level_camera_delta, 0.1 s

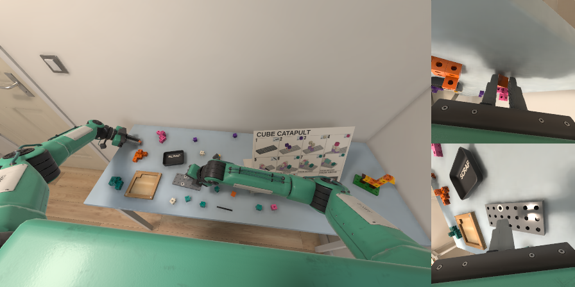R -115 654 336, -55 78 28, 77 61 -19, 0. L -452 687 585, 70 69 19, -28 1 96, 19. Base. Head 6 50. Camera 1488, 0 77 64, 100 0 0

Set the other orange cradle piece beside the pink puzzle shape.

R500500500 L500504500500500500481 B500500500
